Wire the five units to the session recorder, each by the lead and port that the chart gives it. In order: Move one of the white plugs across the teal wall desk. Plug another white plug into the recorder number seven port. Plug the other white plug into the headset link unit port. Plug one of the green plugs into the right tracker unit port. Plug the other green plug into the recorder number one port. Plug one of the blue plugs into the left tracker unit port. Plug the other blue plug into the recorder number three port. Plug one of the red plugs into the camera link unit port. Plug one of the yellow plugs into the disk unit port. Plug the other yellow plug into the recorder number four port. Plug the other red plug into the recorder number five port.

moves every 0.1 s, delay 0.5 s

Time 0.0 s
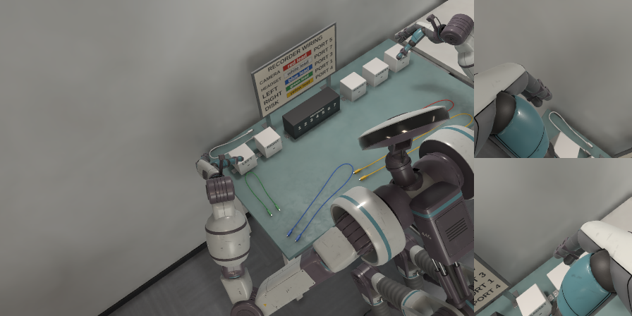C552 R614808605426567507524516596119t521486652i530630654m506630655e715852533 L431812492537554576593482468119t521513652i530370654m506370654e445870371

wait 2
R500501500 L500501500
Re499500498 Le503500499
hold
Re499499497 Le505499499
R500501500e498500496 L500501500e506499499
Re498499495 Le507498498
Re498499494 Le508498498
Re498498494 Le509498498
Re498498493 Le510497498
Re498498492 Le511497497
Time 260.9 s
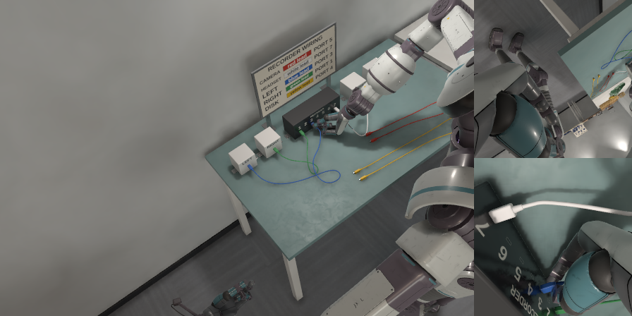C552 R524879573406523527516596476000t512556649i525574657m509555579e647761581 L448835378578459548467409475011t521464653i523420655m509446593e494784313

R496498504t512521492i506462484
R498500501t511518494i505466486
R500501499t511516495i504469488
R501502498t511515495i504472489
Rt510515495i502474490
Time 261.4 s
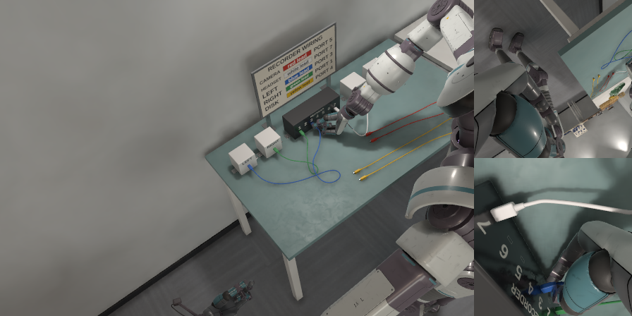C552 R523879573407523527517596477000t512556649i525574657m509555579e646761581 L448835378578459548467409475011t521464653i523420655m509446593e494784313

Rt508514495i498477491
hold
Rt509514495i502479492
hold
Rt507511497i501484495
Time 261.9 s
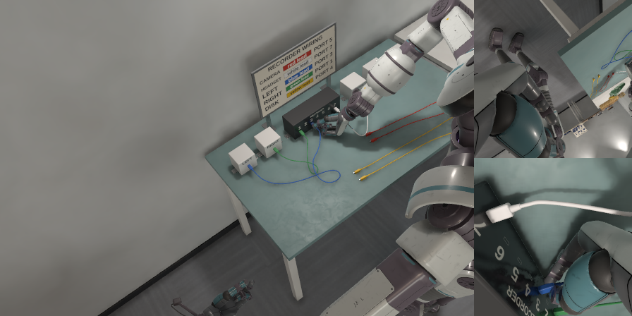C552 R524880572406522527516596477000t515553651i530571657m509555579e647762581 L448835378578459548467409475011t521464653i523420655m509446593e494784314

R499498500t503504499i501495499
R499498501t501500500i501500500
Rt501500500i501500500
R500498501t501499500i501500499
R502498502i500500499
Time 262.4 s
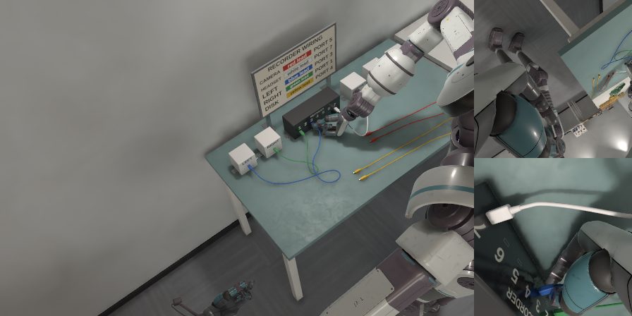C552 R524880573406522527516596478000t513551651i525571656m509555579e647763581 L448835378578459548467409476011t521464653i523420655m509446593e494784314

R504498502t501497500i500502499
R505498501t504492501i499506499m500499504
R506498500t506488501i498509498m500498508
R510498500t506490502i498506499m500498509
R514497500i498502500m500500508
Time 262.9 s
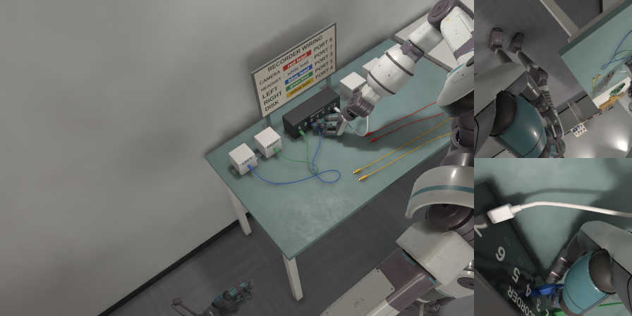C552 R524880573406522527516596478000t513549651i526573657m509555579e647762581 L448835378578459548467409475011t521464653i523420655m509446593e494784313

R517492499t502498501m500501506
R519487497500500499500m500500503
R521483495502500497500t501500500i500499500m500501502
R520479492504499496500
R521477488507499493500e513480501
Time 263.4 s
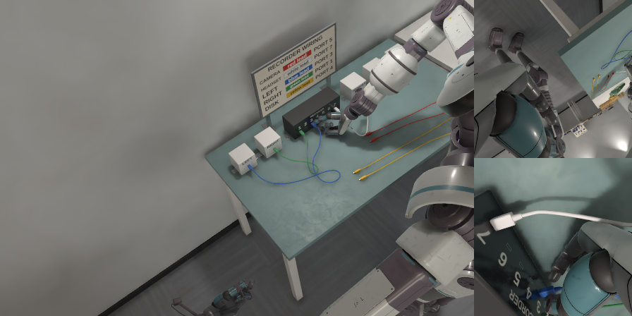C552 R527879573406522527516596478009t519538652i524581654m509553586e650761581 L448835378578459548467409475011t521464653i523420655m509446593e494784313

R521476485509499489500e510481501
R521475482511498487500
R522476481511498486500
R521478482511499487500
R519479484510499488500
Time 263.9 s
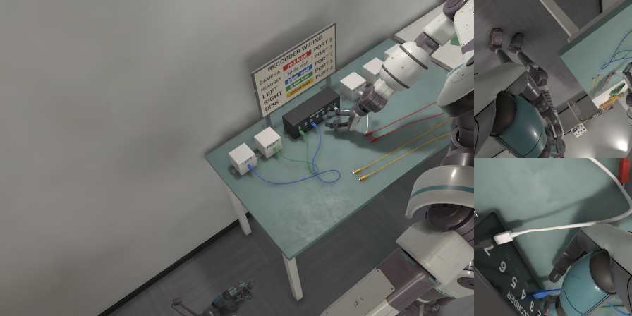C552 R539871571407526528521596482011t521536653i523581655m509554592e661752581 L448835378578459548467409475011t521464653i523420655m509446593e494784313

R513484488508499491500
R508490492505500494500
R503495496503500497500
hold
hold
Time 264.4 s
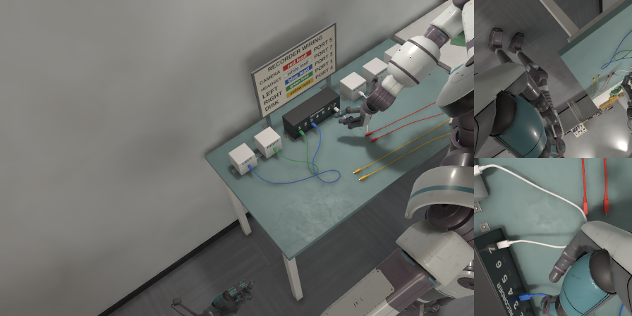C552 R550859562414540531542591500011t521536653i523581655m509555593e665747580 L448835378578459548467409475011t521464653i523420655m509446593e494784313

hold
R500500500
B499498495
B496492486
B493486476
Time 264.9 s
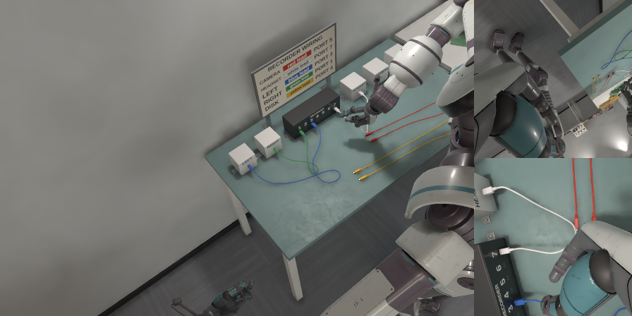C552 R554854558418545534551586508011t521536653i523581655m509555593e665747580 L448835378578459548467409475011t521464653i523420655m509446593e494784313

B489480468
B486475460
B484471453
B483469447
B482467444
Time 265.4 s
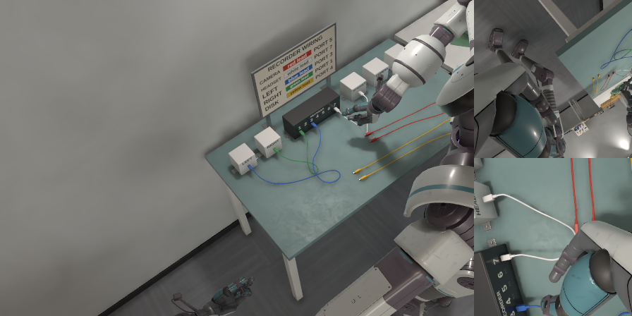C552 R559854561419546536551586507011t521536653i523581655m509555593e669747580 L448836383579459546466409476011t521464653i523420655m509446593e494784316

B481466442
B480465442
B480466443
B482468446
B484471451
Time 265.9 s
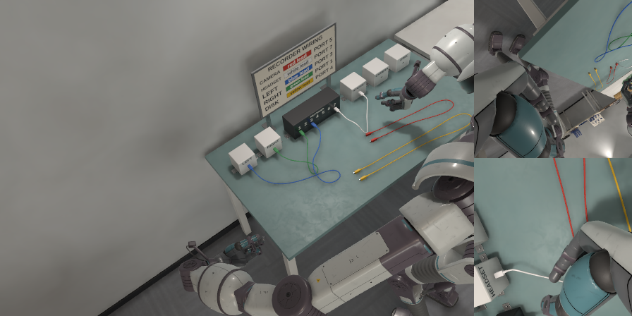C552 R600855578426545549551586498011t521536653i523581655m509555593e707747578 L460835422586459532463409482011t521464653i523420655m509446593e493784345

B486475457
B489480465
B492485474
B495490483
B498495492
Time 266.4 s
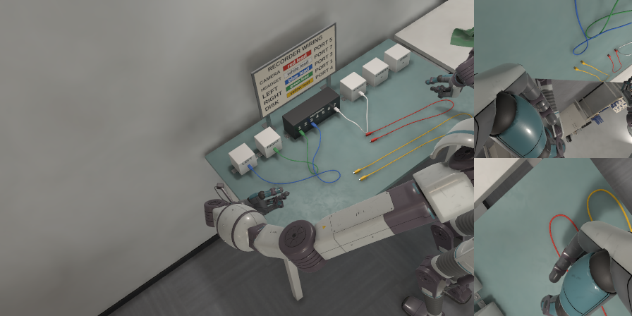C552 R653855589438545564549586487011t521536653i523581655m509555593e758747566 L483834466591459513460409491011t521464653i523420655m509446593e499784384

hold
hold
R499500500
hold
hold
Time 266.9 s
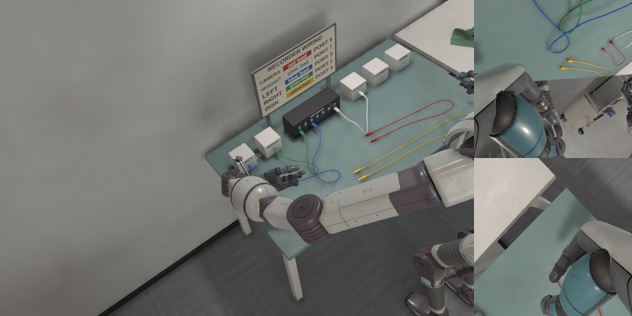C552 R679855589444545570547586482011t521536653i523581655m509555593e785747554 L498834485591459503460409495011t521464653i523420655m509446593e505784405

hold
hold
hold
R498500499500502500500t500501500i500498500
R496500498499504500500t501504499i501496499
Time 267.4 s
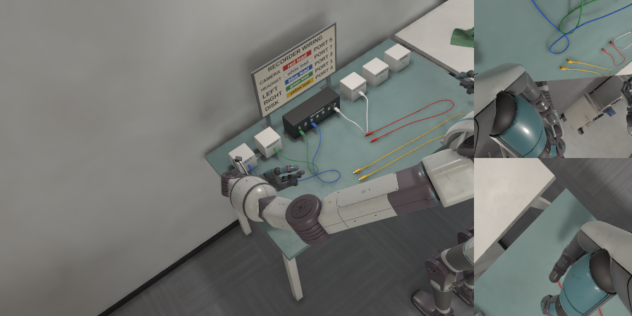C552 R678855590445545570548586482011t521536653i523581655m509555593e785747554 L497835485591459503459409495011t521464653i523420655m509446593e505784405

R493500497498508500500t500501500i500499500
R491501496497511501500
R487501495496514501500
R485501495495517501500
R483501494495518501500
